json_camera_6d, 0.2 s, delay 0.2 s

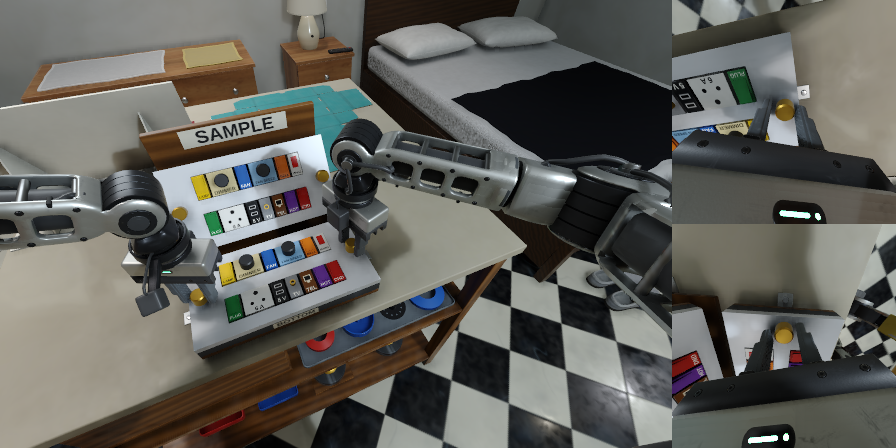R 29 35 563, 0 67 75, 64 57 -51, 33. L -227 117 493, 0 67 75, -100 0 1, 33. Base. Head -8 48. Camera 505, 0 -66 -75
{"right": {"position": [0.029, 0.035, 0.563], "rotation": [0.765, -0.481, 0.429, 0.645, 0.570, -0.510], "gripper": 0.033}, "left": {"position": [-0.227, 0.117, 0.493], "rotation": [-0.006, 0.745, -0.667, -1.000, -0.004, 0.005], "gripper": 0.033}, "base": [0.000, 0.000, 0.000], "head": [-0.140, 0.844]}

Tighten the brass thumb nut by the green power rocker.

{"right": {"position": [0.029, 0.035, 0.562], "rotation": [0.004, -0.747, 0.665, 1.000, 0.002, -0.004], "gripper": 0.033}, "left": {"position": [-0.228, 0.117, 0.493], "rotation": [0.767, 0.478, -0.429, -0.642, 0.574, -0.508], "gripper": 0.033}, "base": [0.000, 0.000, 0.000], "head": [-0.141, 0.844]}
